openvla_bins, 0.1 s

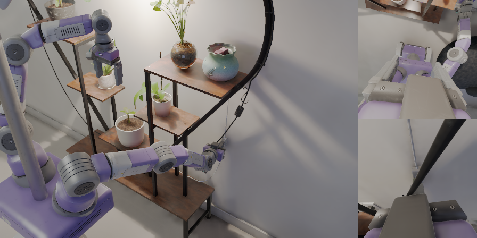R 207 126 1867, 46 -30 84, 88 27 -39, 0. L -265 -158 1458, 1 81 59, 80 34 -49, 94. Camera 1766, -1 -81 -59

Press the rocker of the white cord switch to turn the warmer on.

129 128 129 128 128 128 1 128 128 128 128 128 128 255
